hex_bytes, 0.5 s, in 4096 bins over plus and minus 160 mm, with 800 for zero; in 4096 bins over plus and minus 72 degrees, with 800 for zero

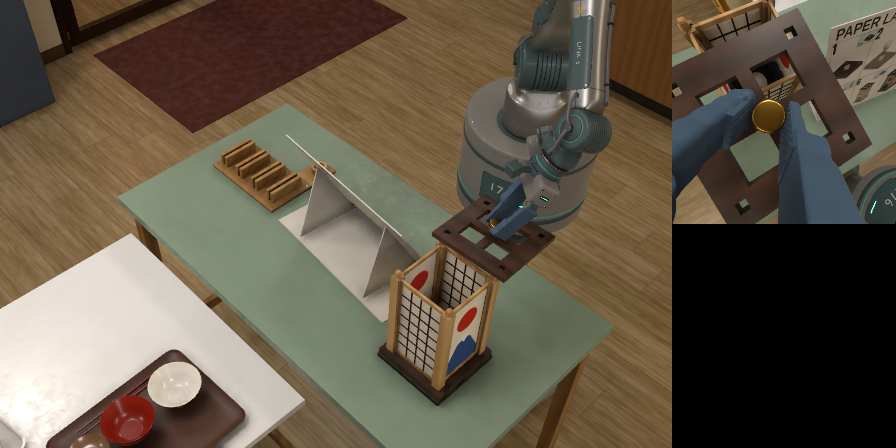R 306 1115 1097, -52 85 -6, -2 6 100, 28. Base. Camera 1467, 0 71 70, 100 1 0

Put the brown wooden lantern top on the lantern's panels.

B50583AD178478980DCC8800800800
